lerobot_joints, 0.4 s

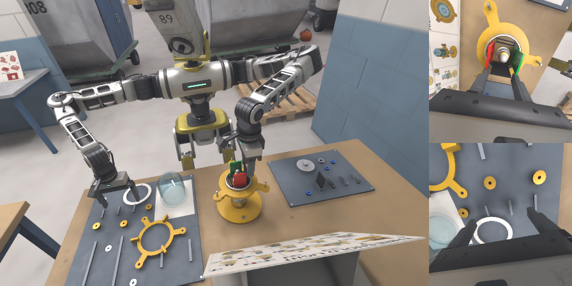R joints 107 75 -124 112 -95 67 -143, 395 -358 51, 9 1 -100, 1 -100 -1, 110. L joints 113 29 -111 93 -70 79 -31, 465 111 182, 0 -2 -100, -100 0 0, 49. Torso joints 368. Base. Camera 928 -24 676, -78 6 -63, 16 98 -10
{"right_j1.pos": 106.8, "right_j2.pos": 74.6, "right_j3.pos": -124.3, "right_j4.pos": 111.6, "right_j5.pos": -95.2, "right_j6.pos": 67.1, "right_j7.pos": -143.3, "right_grip.pos": 100, "left_j1.pos": 112.9, "left_j2.pos": 28.7, "left_j3.pos": -110.7, "left_j4.pos": 92.8, "left_j5.pos": -69.7, "left_j6.pos": 79.4, "left_j7.pos": -31.5, "left_grip.pos": 44, "t1.pos": 368.4, "forward.pos": 0.0, "left.pos": 0.0, "turn_left.pos": 0.0}

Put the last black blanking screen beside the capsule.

{"right_j1.pos": 106.7, "right_j2.pos": 74.7, "right_j3.pos": -124.3, "right_j4.pos": 111.6, "right_j5.pos": -95.2, "right_j6.pos": 67.0, "right_j7.pos": -143.3, "right_grip.pos": 100, "left_j1.pos": 113.4, "left_j2.pos": 28.7, "left_j3.pos": -110.2, "left_j4.pos": 92.3, "left_j5.pos": -69.2, "left_j6.pos": 80.3, "left_j7.pos": -31.8, "left_grip.pos": 44, "t1.pos": 368.5, "forward.pos": 0.1, "left.pos": -0.1, "turn_left.pos": 0.0}
